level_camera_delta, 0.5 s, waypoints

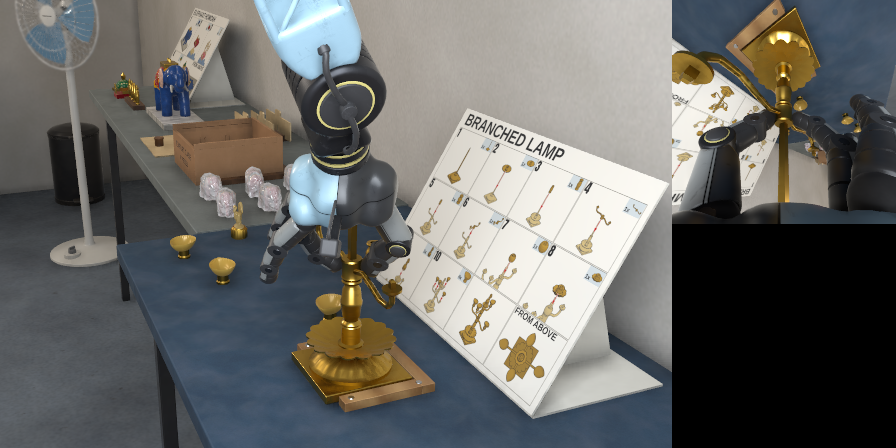R 21 366 882, 8 86 50, -98 -3 21, 20, tips 0 -23 175, 30 94 176, 0 20 178, -30 100 174. Base. Camera 522, 0 34 94, 100 -1 0

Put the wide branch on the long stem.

R500501499500500500505t500497500i500501500m500502500r500500500
